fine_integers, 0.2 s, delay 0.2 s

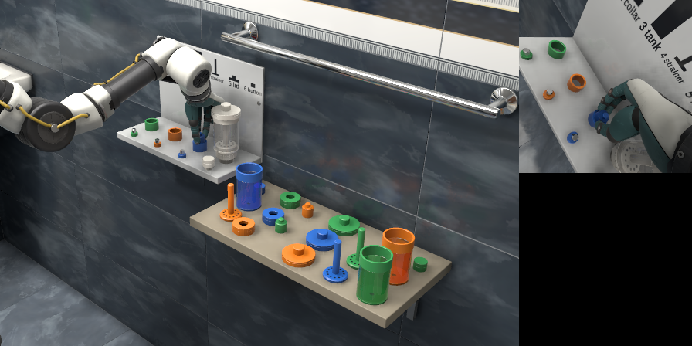R 620 -293 96, 0 0 -100, 87 50 0, 18, tips 15 29 124, 24 61 125, 6 63 125, -10 43 56, -22 41 51. Base. Camera -385 -1363 760, 67 59 -46, 67 -75 2
62013,-29277,9570,-15715,-27186,27,1784,1528,2912,12407,2413,6140,12532,645,6253,12465,-998,4345,5568,-2182,4142,5091,0,0,0

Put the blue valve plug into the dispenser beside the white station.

61998,-29275,9521,-15714,-27176,32,3148,1516,2315,12436,2426,6931,12539,644,7075,12547,-998,3945,5968,-2082,3842,5391,4,12,1
